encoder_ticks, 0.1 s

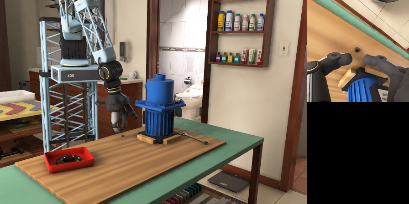R joints 20 43 25 129 -29 11 -109, 548 74 847, 2 20 -98, -72 68 12, 23, tips 0 -24 158, 30 125 157, 0 22 160, -30 124 158. Torso joints 565. Base. Camera 1687 -441 1240, -84 50 -21, 51 86 2
2274,2536,2335,3518,1717,2178,812,23,0,-24,158,30,125,157,0,22,160,-30,124,158,565,0,0,2048

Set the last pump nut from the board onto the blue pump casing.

2270,2539,2332,3516,1716,2175,814,23,0,-24,158,30,125,157,0,21,160,-30,125,157,565,0,0,2048
